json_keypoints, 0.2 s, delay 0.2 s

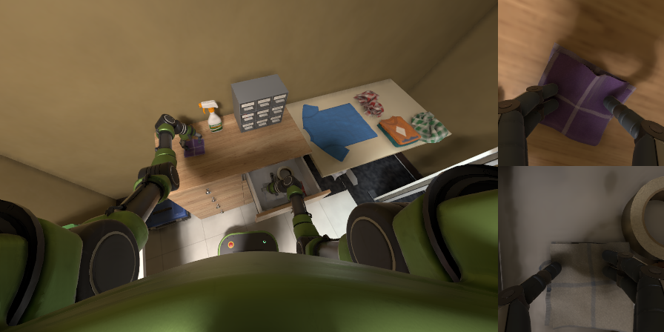R 447 -169 21, 39 2 -92, 22 -97 6, 53, tips 0 -35 145, 12 36 146, -12 36 146. L 693 286 180, 0 1 -100, 48 -88 0, 60, tips 0 39 146, 12 -38 146, -12 -38 146. Base. Camera 96 -4 1014, 45 -4 -89, -8 -100 0
{"right": {"points": [400.6, -172.5, 131.5, 439.4, -133.7, 18.6, 455.2, -205.2, 23.4], "thumb": [0.0, -34.8, 145.2], "index": [11.5, 35.7, 146.1], "middle": [-11.5, 35.6, 146.1]}, "left": {"points": [692.5, 285.5, 299.8, 711.7, 251.0, 179.6, 673.4, 321.2, 180.0], "thumb": [0.0, 39.1, 145.5], "index": [11.5, -38.3, 146.5], "middle": [-11.5, -37.6, 146.3]}, "base": [0.0, 0.0, 0.000]}

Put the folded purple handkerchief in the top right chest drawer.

{"right": {"points": [401.3, -163.5, 127.9, 444.8, -123.4, 16.7, 461.0, -198.1, 22.5], "thumb": [0.0, -37.9, 145.2], "index": [11.5, 36.0, 146.2], "middle": [-11.5, 35.9, 146.2]}, "left": {"points": [661.3, 259.7, 298.9, 681.5, 224.9, 179.0, 641.3, 294.0, 178.9], "thumb": [0.0, 38.8, 145.2], "index": [11.5, -38.0, 147.1], "middle": [-11.5, -38.3, 146.3]}}
